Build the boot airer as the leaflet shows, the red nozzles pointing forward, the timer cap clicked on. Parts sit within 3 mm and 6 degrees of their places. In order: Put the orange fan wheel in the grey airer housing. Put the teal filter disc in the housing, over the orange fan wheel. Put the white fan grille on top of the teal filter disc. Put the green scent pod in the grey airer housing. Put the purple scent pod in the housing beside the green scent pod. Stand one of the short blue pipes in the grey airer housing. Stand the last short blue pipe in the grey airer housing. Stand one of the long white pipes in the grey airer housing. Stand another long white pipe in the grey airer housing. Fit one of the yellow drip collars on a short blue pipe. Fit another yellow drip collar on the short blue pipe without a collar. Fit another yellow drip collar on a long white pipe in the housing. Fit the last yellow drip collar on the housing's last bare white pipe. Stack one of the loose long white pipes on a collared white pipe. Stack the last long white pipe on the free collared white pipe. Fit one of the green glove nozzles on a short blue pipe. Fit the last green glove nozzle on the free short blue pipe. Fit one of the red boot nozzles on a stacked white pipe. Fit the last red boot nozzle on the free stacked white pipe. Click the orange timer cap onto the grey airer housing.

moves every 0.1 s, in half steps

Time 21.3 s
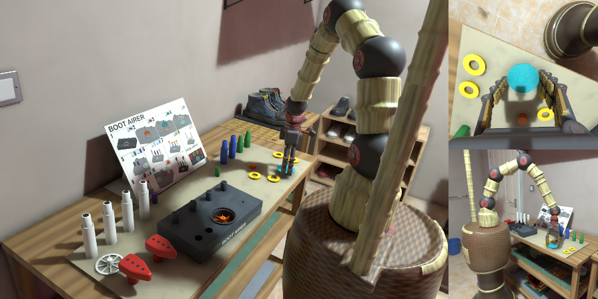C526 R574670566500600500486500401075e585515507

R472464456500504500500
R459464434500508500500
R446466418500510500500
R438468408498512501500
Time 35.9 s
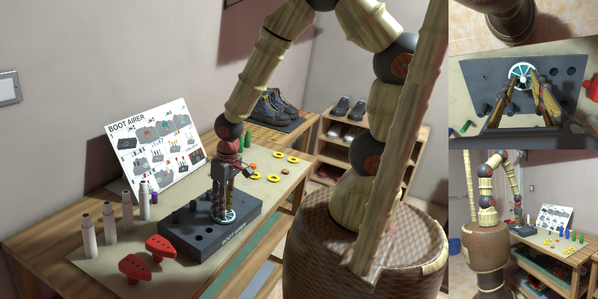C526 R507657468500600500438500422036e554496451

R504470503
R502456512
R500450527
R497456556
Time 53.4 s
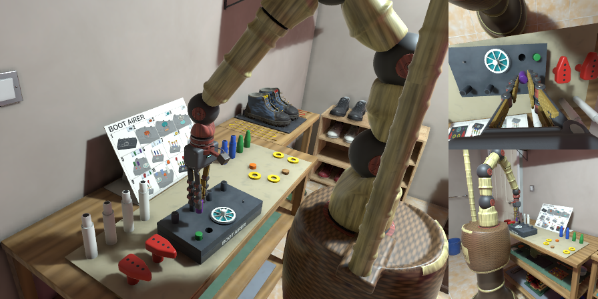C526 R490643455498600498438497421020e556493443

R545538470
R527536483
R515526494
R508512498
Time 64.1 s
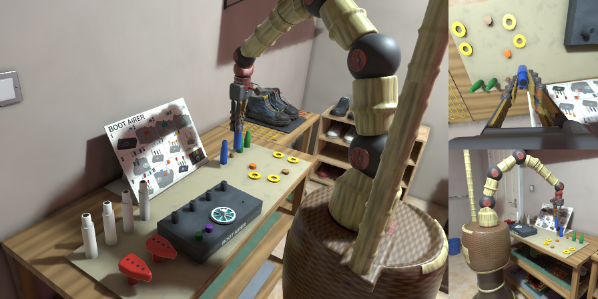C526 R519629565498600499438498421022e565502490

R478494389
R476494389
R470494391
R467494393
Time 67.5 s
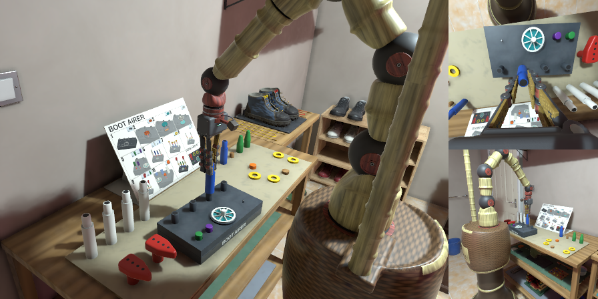C526 R495634491498600497438497421022e561492456

R504510500
hold
hold
hold
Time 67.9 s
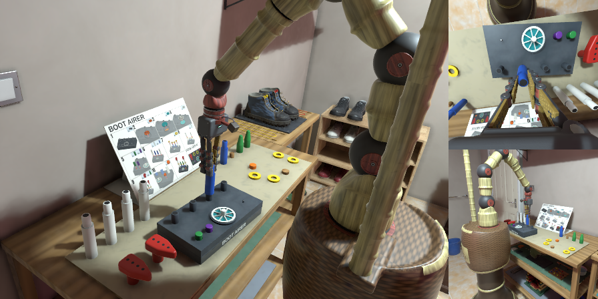C526 R495634491498600497438496421022e561492456

R504516498
R504528498
R504538498
R504544500
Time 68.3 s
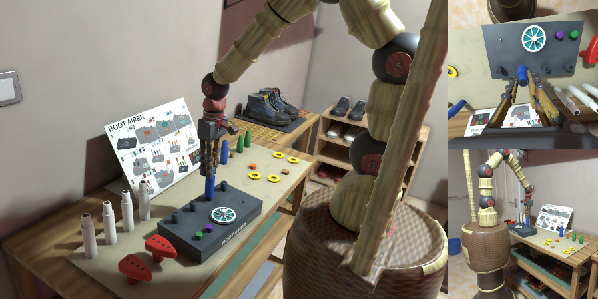C526 R495637491498600497438497421022e559493457

R506542499
R507536496
R509524495
hold
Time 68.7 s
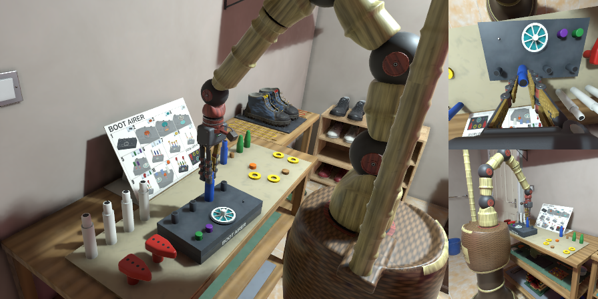C526 R495641491498600498438497421022e557495458

R506510499
R504500500
R504498500
hold
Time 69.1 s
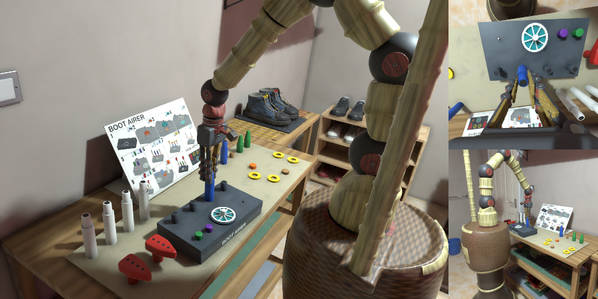C526 R495641491498600498438497421022e557495458

hold
R506498499498500501514
hold
hold
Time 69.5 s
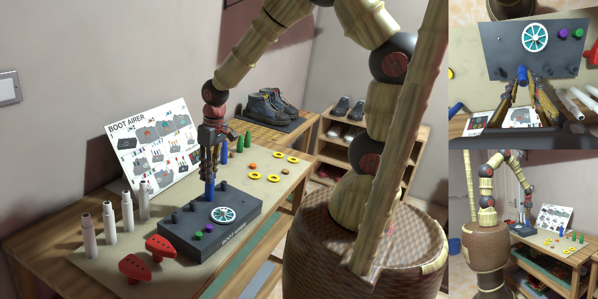C526 R495641491497600498438496421022e558494458

hold
hold
hold
R500496500
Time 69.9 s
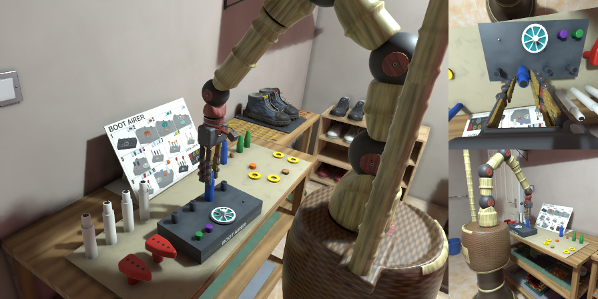C526 R495642490498600497438496421036e557494458

hold
R503490501
R503478501
R503458501
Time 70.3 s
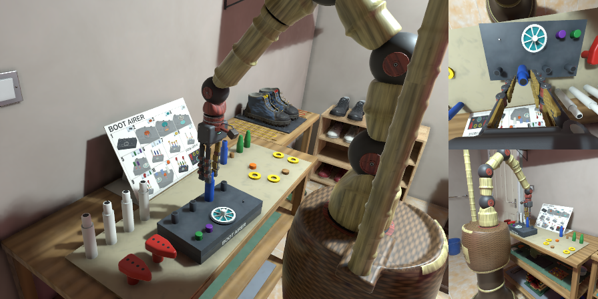C526 R495640490498600497438496421036e558494457

R504438503
R506432515
R507440535
R509462561
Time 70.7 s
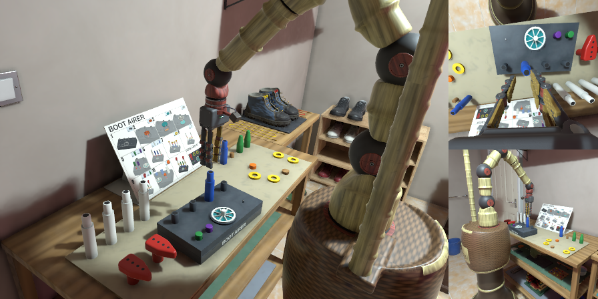C526 R496628493497600497438496421036e565489455

R511480587
R515500603501500497500
R516512609
R517520611
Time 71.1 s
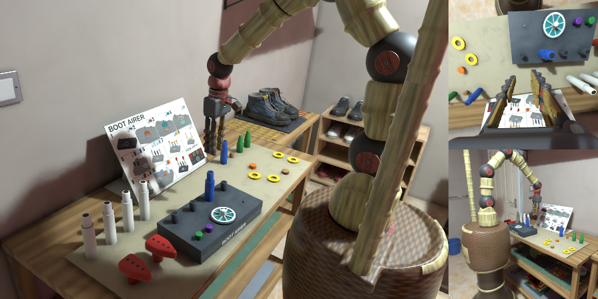C526 R498627516498600496438496421036e562492464

R517524611
R519526610
R519526610
R517526611
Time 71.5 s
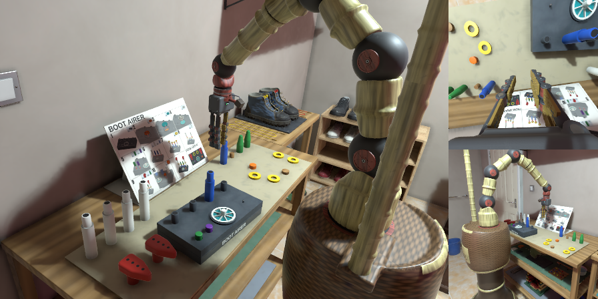C526 R502633540499600496438496421036e558499478

R517526611
R517524611
R517520611
R514516605504500500500
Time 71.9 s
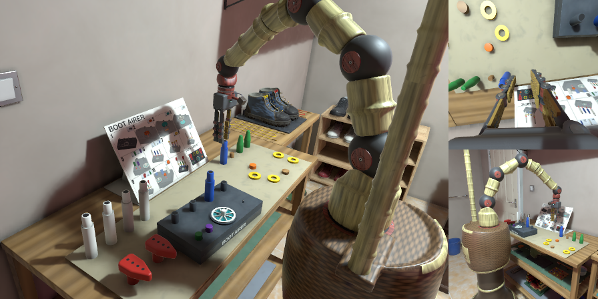C526 R505638563499600496438496421036e556508493

R513512595
R510512576
R509514556
R504514534
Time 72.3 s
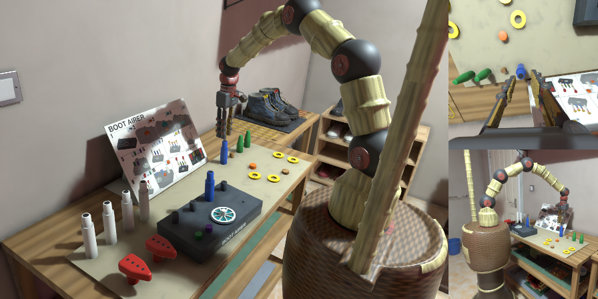C526 R507641579499600497438497421036e555517503

R502512512
R500506500
hold
hold
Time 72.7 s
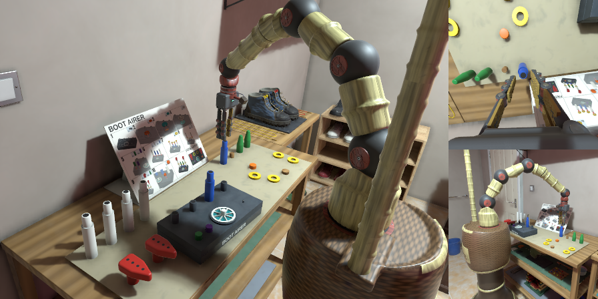C526 R507643580499600498438498421036e555518505

hold
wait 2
R499496494
hold
hold
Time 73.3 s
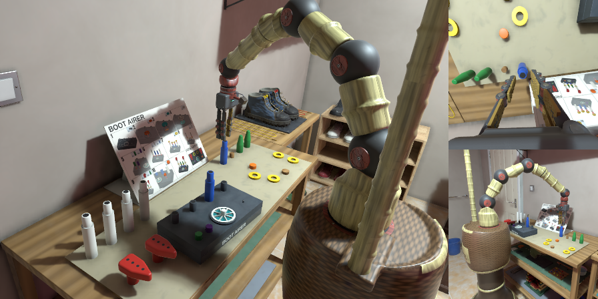C526 R507643579499600498438498421036e555518505

hold
R501512497
R500528496
R500544496
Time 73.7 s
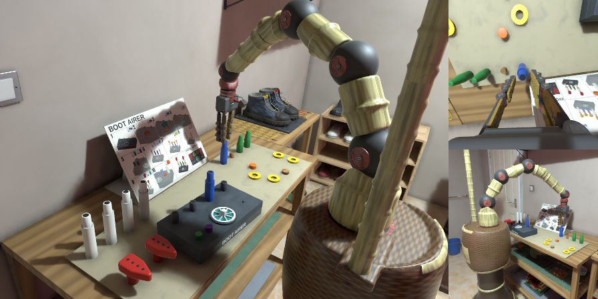C526 R507647579499600498438498421036e554520506

R501546497
R501536497
R501516497
R501502497
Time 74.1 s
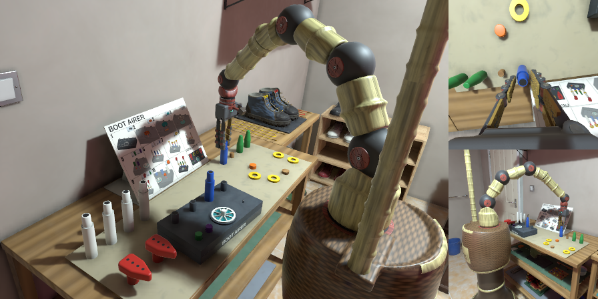C526 R507654579499600498438498421036e553524508

hold
hold
R501496497500500500474
hold
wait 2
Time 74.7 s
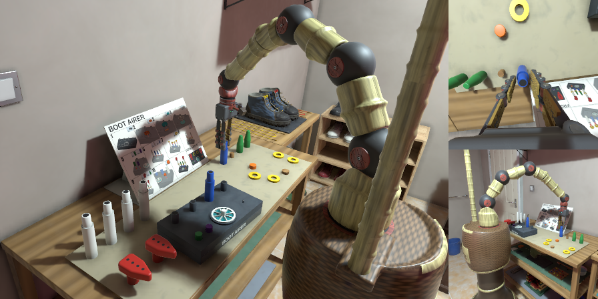C526 R507654579499600498438498421034e553524508

hold
hold
hold
hold
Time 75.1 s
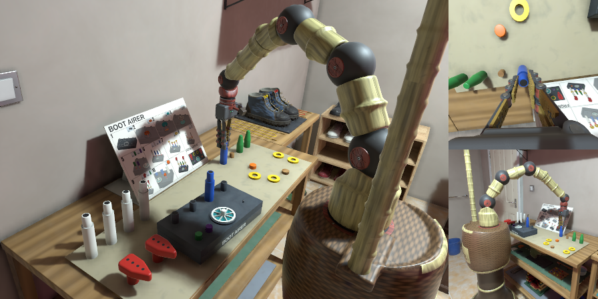C526 R507654579499600498438498421022e553524508

R501494497
R501484497
R501470497
R501448497
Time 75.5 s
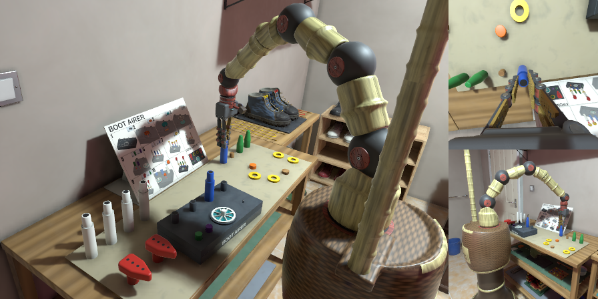C526 R507652579499600498438498421022e554522507

R500434496
R491428482
R483434464
R470442439
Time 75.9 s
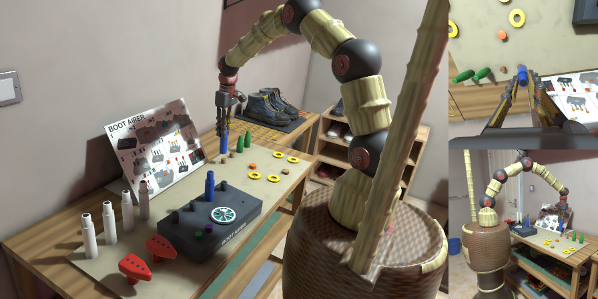C526 R505639576498600498438498421022e555515501

R460452419
R457464405
R459472400
R461480396
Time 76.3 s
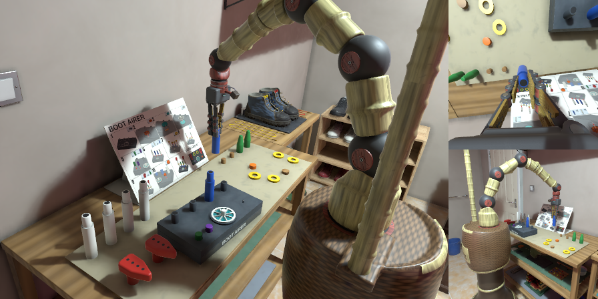C526 R497631558499600499438498421022e554506489

R463484395
R465488394
R468490395
R471492393
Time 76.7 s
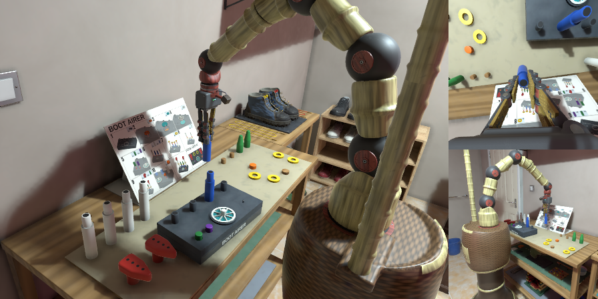C526 R490629539499600499438498421022e553501477

R475494391
R477494390
R479494391
R482494392
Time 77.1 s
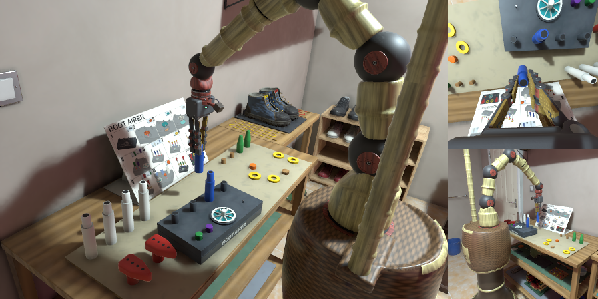C526 R483629513499600499438498421022e553496466

R486494392
R493494391
R498494393
R504494403
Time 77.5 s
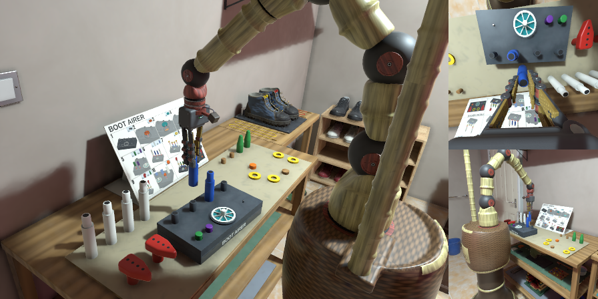C526 R481628490499600499438498421022e555493455

R508496417
R510502436
R511508456
R508510476
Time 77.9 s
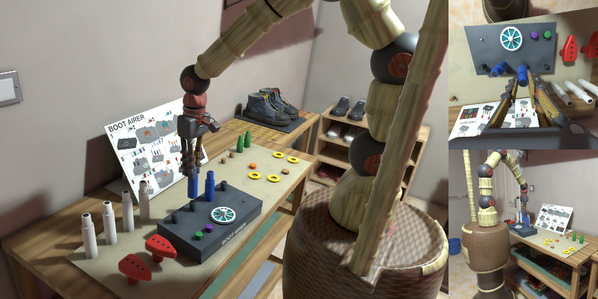C526 R482629476498600498438498421022e557491449

R504506491
R502502499
R503498501
hold
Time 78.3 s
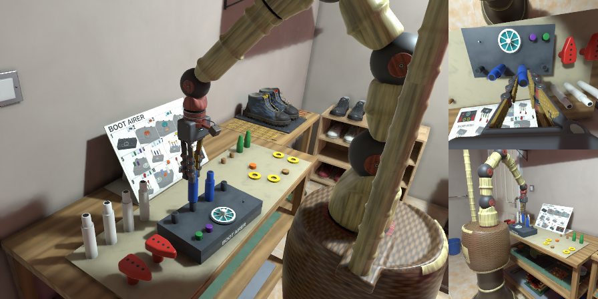C526 R482631474499600498438497421022e557492449

hold
hold
hold
R504496503
R505496504
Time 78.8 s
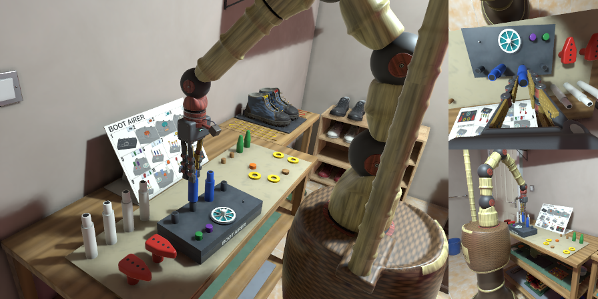C526 R482631474499600498438497421022e557492449

hold
hold
hold
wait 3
R504502498
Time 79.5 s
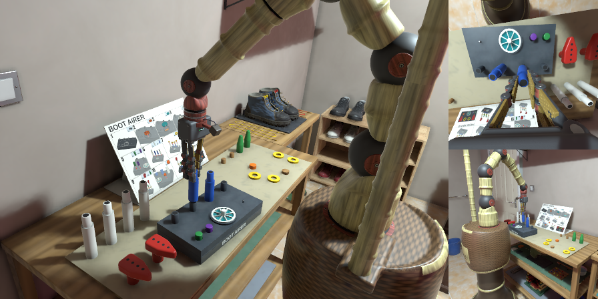C526 R483630475499600498438497421022e557492449

R504508498
R504514498
R504518500
R504516500
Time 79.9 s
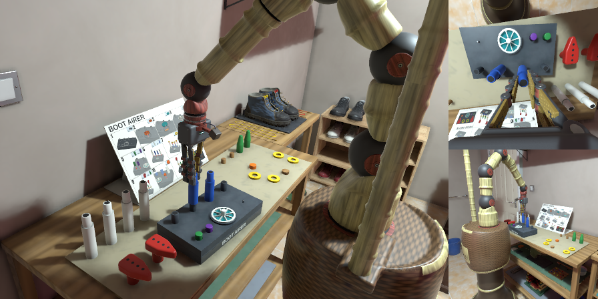C526 R483633474499600498438497421022e555493450

R504510500499500503500
hold
hold
hold
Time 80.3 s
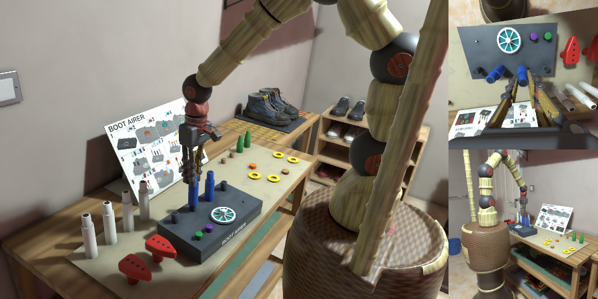C526 R483634474498600498438497421022e555493450

R504516498
R504526498
R504536500
R504540500
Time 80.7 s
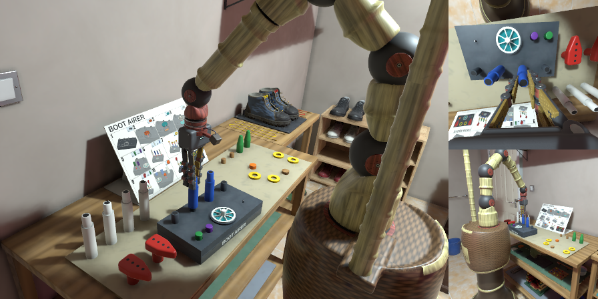C526 R483637474498600498438497421022e553494451

R506538499
R508532498500500500500
R508522498
R508520498
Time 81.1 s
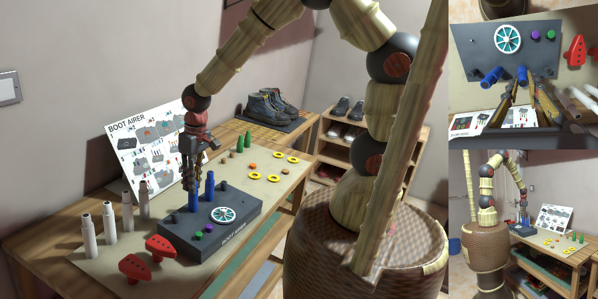C526 R483641474498600498438497421022e551496452

R506510499
R506500499
R504498500
hold
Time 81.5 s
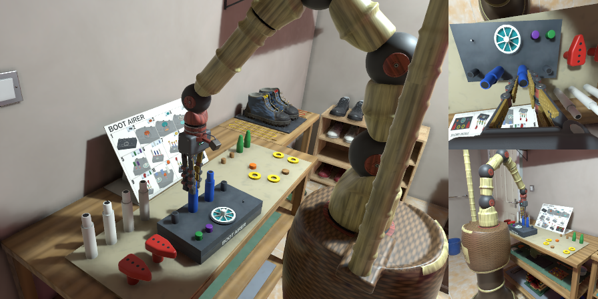C526 R483641474498600498438497421022e551496451

hold
R504498500498500501514
hold
hold
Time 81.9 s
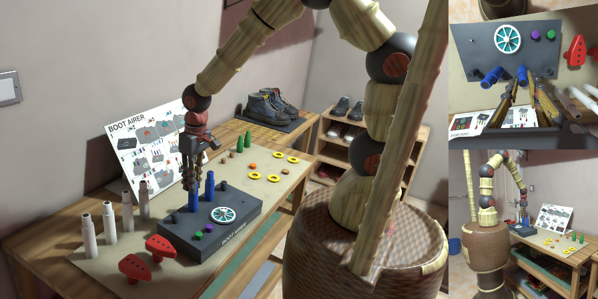C526 R483641475498600498438497421022e552496451

hold
hold
hold
R503496501500500500500
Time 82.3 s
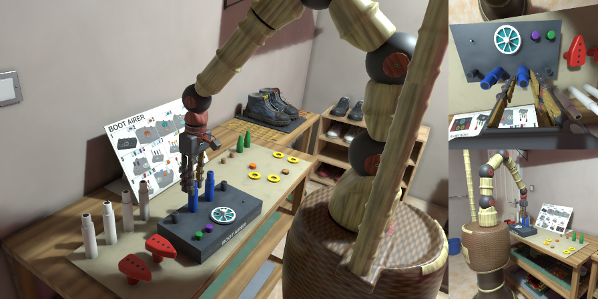C526 R483641474498600497438497421035e552496451

hold
R502490499
R502478499
R503460501
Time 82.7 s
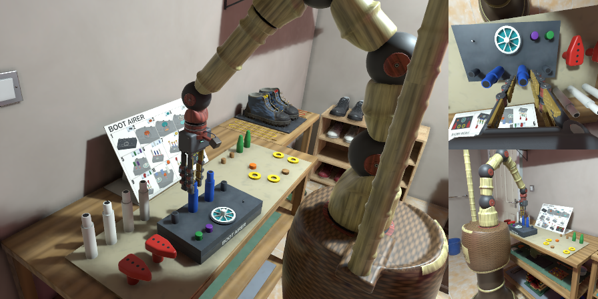C526 R483639474498600498438497421036e553495451

R503442501
R489432497
R469436489
R442452480
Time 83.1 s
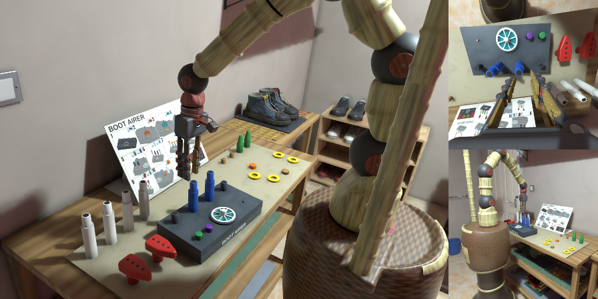C526 R479626473497600498438497421036e557491448

R418470473
R405484464
R399494458500500500500
R400500455
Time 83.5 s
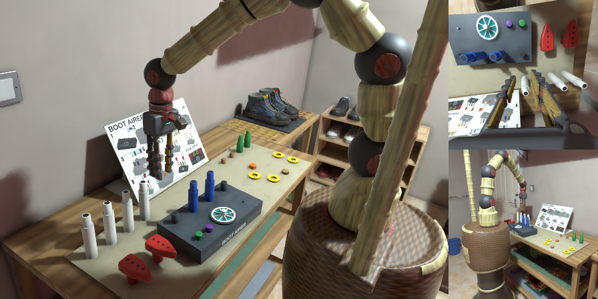C526 R458624465499600498438498421036e546495447

R402506454501500502500
R403512453
R403516453
R409520455
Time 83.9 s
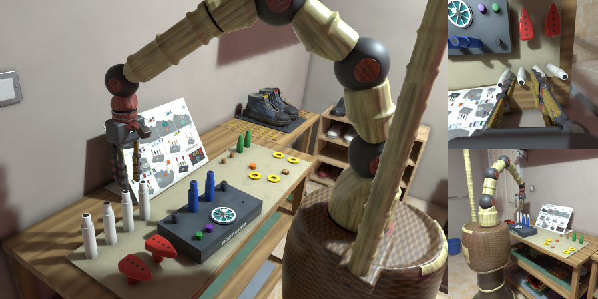C526 R437627455499600498438498421036e530504444

R420520459
R439524466
R460524476
R479522486
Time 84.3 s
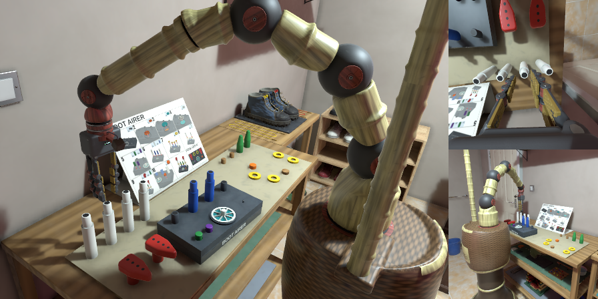C526 R424633448499600498438498421036e519514442

R494514497
R501506502
R505500502500500500500
hold
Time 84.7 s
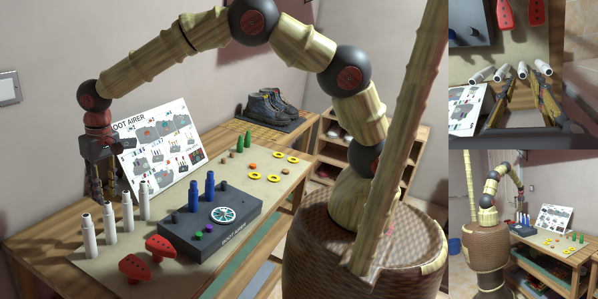C526 R424634448499600498438498421036e517515441

hold
R503498501
R503506501
R504518500
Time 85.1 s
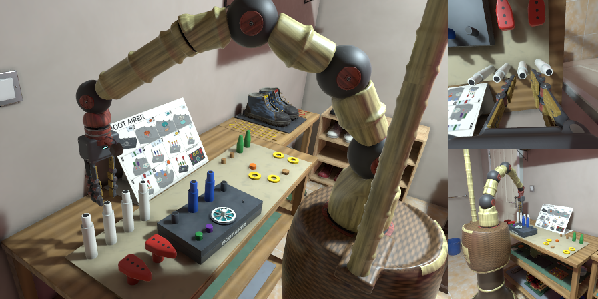C526 R424636448499600498438498421036e517516441

R507534501
R506546499
R504542500
R503526501
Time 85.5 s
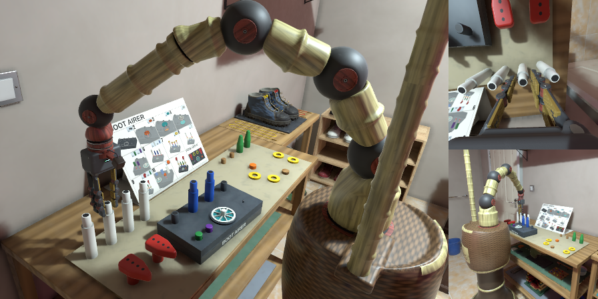C526 R424644448499600498438498421036e514520442

R503508501
R504500500
hold
hold
hold
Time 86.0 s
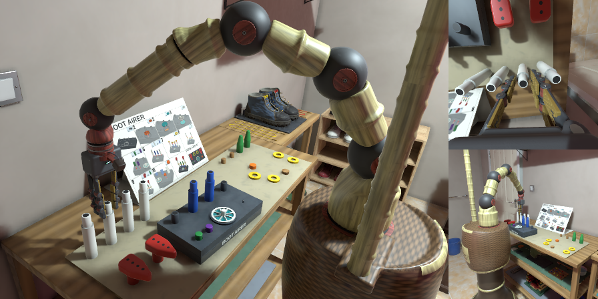C526 R424646448499600498438498421036e514520442

R503496501500500500474
R503496501
hold
hold
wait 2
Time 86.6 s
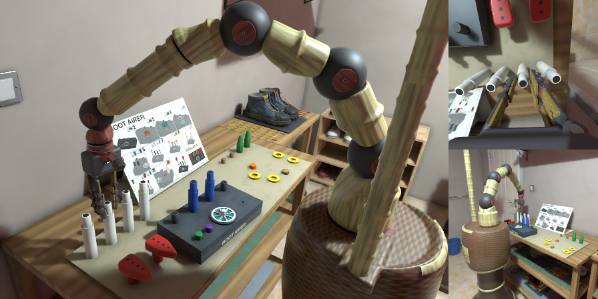C526 R424646448499600498438498421029e514520442

hold
hold
hold
hold
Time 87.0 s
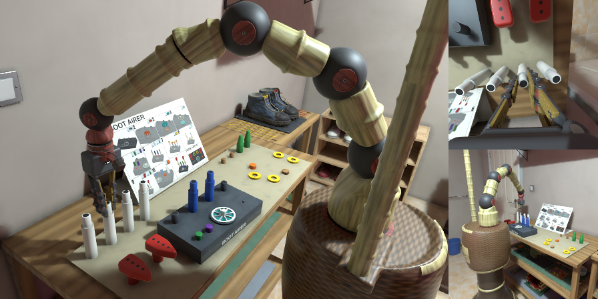C526 R424646448499600498438498421021e514520442

R503490501
R503478501
R503458501
R504436500
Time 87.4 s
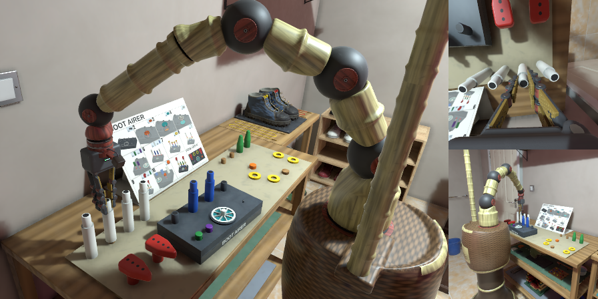C526 R424642448499600498438498421021e515518442

R512420498
R528408497
R552414500
R573426509
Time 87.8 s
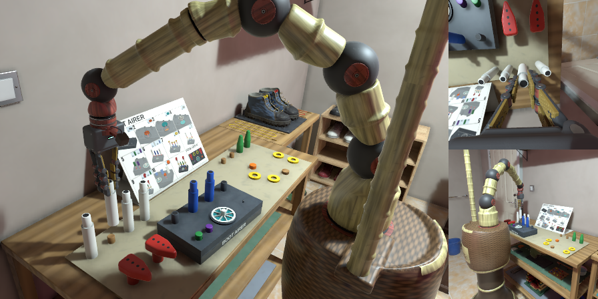C526 R429625447498600498438498421021e524508441

R591446523
R599464534
R603482541
R604494543
